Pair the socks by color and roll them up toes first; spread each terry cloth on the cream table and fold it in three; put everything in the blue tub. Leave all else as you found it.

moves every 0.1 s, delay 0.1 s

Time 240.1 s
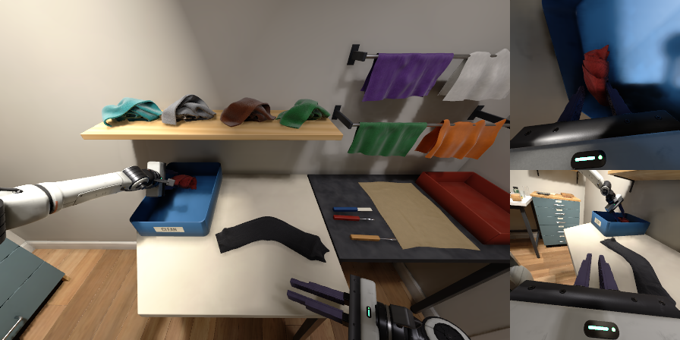C538 R521622289414531541543500590017e629573212 L407630400501567574499574433050e394552285 E500538

L500490490
L501490490
L500491489
L500491490
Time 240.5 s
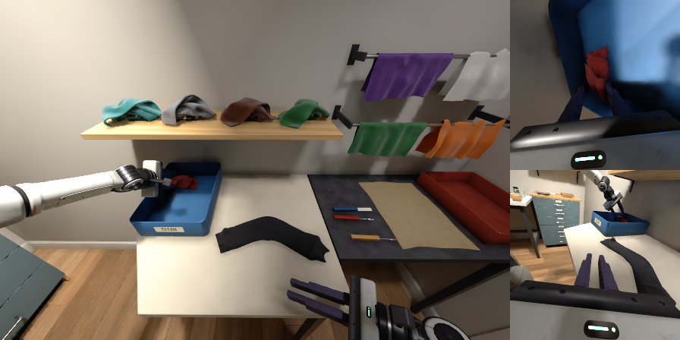C538 R521622289414531541543500590017e629573212 L407626396501567574499574433050e388549281 E500538

L500490491
L500491493
L500494495
L501498497
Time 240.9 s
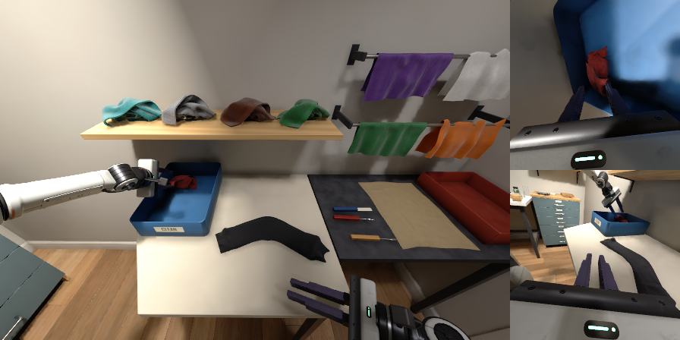C538 R521622289414531541543500590017e629573212 L407622392501567574499574433050e384547277 E500538

hold
hold
hold
hold
